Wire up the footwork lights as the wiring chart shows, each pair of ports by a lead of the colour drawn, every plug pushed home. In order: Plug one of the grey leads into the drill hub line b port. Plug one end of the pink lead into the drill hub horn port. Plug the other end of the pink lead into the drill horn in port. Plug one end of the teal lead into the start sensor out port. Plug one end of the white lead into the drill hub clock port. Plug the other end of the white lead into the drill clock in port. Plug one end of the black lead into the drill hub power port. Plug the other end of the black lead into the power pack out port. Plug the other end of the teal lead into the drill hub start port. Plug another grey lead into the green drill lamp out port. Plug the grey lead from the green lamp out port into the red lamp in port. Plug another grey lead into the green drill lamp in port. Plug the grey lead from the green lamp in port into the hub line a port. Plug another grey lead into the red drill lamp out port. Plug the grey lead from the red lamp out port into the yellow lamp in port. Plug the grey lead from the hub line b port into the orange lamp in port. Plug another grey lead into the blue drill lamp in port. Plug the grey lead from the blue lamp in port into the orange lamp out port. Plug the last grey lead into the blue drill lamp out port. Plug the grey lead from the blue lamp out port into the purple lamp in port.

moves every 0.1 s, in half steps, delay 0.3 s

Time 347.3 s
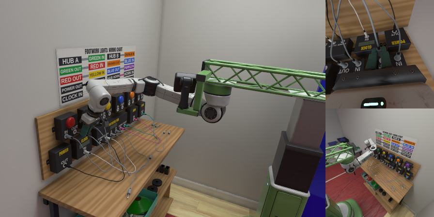C519 R415624488461591515464500407014e489570543

R488498506
R486498506
R484500506
R481500507
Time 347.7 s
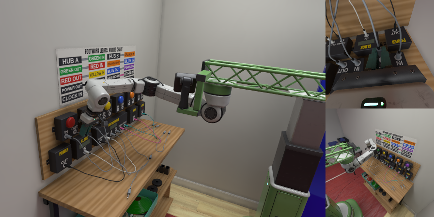C519 R413624489461591515464500407014e489571543

R480498508
R480498510500500500500
R475498510
R475498510
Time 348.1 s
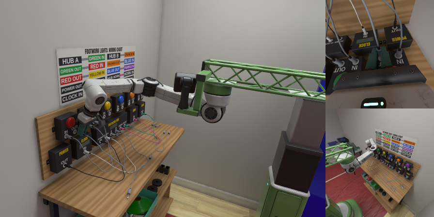C519 R410624490461591515464500407014e489571542

R472500511
R478500509
R486500506
hold
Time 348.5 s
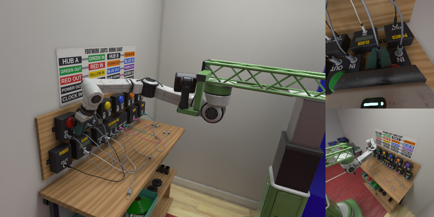C519 R407624491463592515463500407014e488572540

hold
R492500503500498504517
R497500501
R499500502
hold
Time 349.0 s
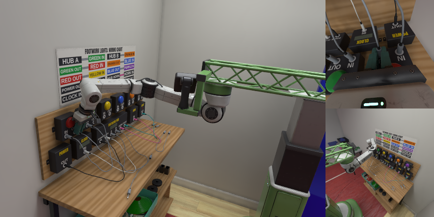C519 R405624492463592515463501407013e487572539

hold
hold
hold
hold
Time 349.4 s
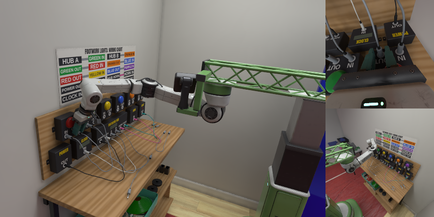C519 R405624492462591515464500407030e488572540

R506490496
R514480494
R531466486
R552460481
R575458474500502500500e514472522
R591464473500504500500
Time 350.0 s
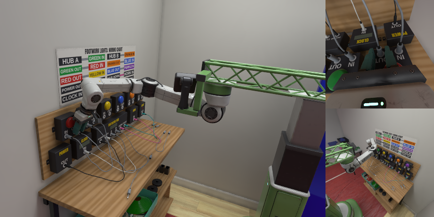C519 R406623491461591515464500407030e488571540

R599484488501512498500
R601508511501522498500
R597536538500534500500
R594554559500544500500
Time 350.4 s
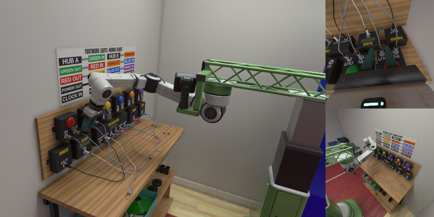C519 R418615487461591515464500407030e491565545

R590564572499548497500
R590566575499548497500
R590568575501550498500e525532554
R591568573501550498500e526538552
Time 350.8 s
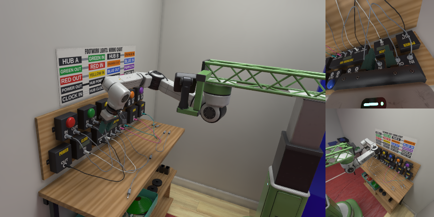C519 R438619491464591522447500415030e496563554

R591570573501550498500e528538552
R589568574500548500500e534510545
R586570575500548500500e536508544
R583572576501550498500e537522547
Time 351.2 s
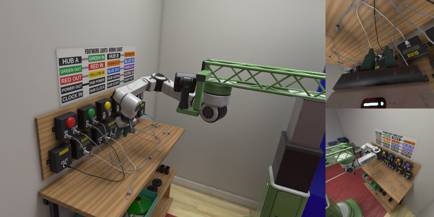C519 R457632506474591533422499438030e501569565

R584574574501550498500e543542554
R581572572501548498500
R578570569500544500500
R570564563500540500500
